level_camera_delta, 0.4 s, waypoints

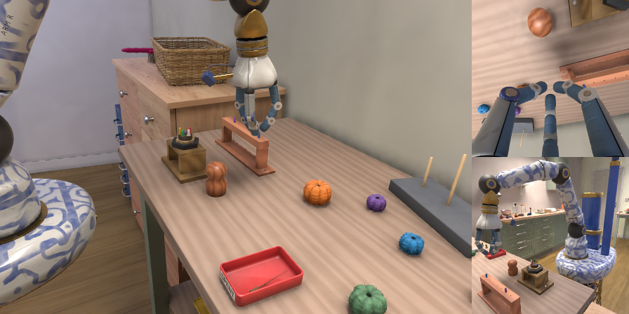R 51 249 677, 11 99 5, 27 -8 96, 12, tips 0 -14 147, 12 7 147, -13 7 147. Base. Camera 391, 1 43 90, 100 -3 0

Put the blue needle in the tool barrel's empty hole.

R512503581492446510499t500500500i500500500m500500500 B500500500
